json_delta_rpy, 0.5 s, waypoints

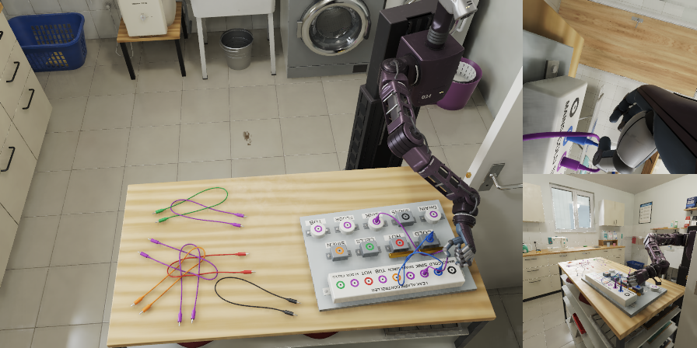R 698 -270 107, 27 -85 -46, 96 24 12, 12, tips 14 22 90, 14 57 91, 5 37 63, -8 34 55, -18 33 50. Base. Camera 1149 -1002 1427, -58 18 -79, 33 94 -3

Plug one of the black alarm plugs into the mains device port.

{"arm": {"position": {"x": -4.4, "y": 14.3, "z": 123.1}, "rotation": {"roll": 0.1, "pitch": 0.0, "yaw": -0.1}, "thumb": {"thumb_x": 0.1, "thumb_y": 0.5, "thumb_z": 0.0}, "index": {"index_x": -0.1, "index_y": 0.4, "index_z": 0.1}, "middle": {"middle_x": 0.0, "middle_y": 0.0, "middle_z": 0.1}, "ring": {"ring_x": 0.0, "ring_y": -0.1, "ring_z": -0.4}, "little": {"little_x": 0.4, "little_y": 0.1, "little_z": 0.3}}, "base": {"forward": 0.0, "left": -0.1, "turn_left": 0.0}}
